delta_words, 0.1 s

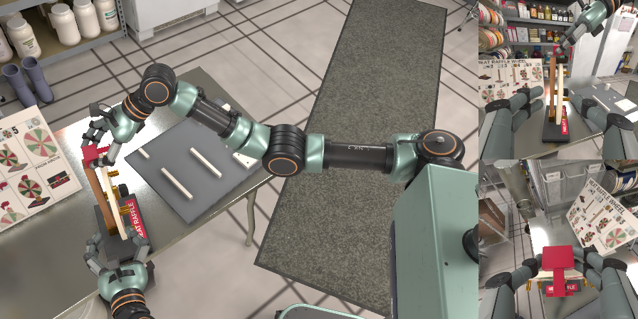R -275 733 517, -66 70 -27, -38 0 93, 37, tips 0 -28 145, 12 26 146, -12 26 146. L -202 776 338, -36 25 90, 93 0 37, 45, tips 0 32 145, 12 -31 146, -12 -30 146. Base. Camera 1127, 6 81 58, 100 -8 0

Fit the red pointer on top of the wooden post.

R left 11 down 2 near 4 tipleft 1 close 15t500531487i500475491m500477492 L right 0 tipaway 0 open 1t500500500i500500500m500501500 B500500500
